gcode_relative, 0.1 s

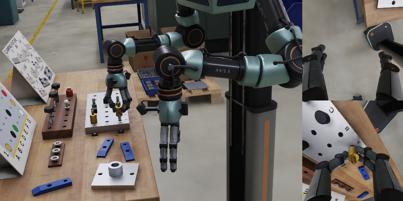R 330 -226 48, 4 8 -100, -60 80 4, 17, tips 0 -18 145, 12 16 146, -12 15 146. L 371 372 161, 0 0 -100, -54 -84 0, 126, tips 0 75 145, 12 -74 147, -12 -74 147. Base. Camera 761 1272 692, -33 -87 -37, -92 38 -6

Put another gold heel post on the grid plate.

T1 G91 G1 X0.1 Y0.1 Z-0.9 A0.0 B0.0 C0.0 S1.5
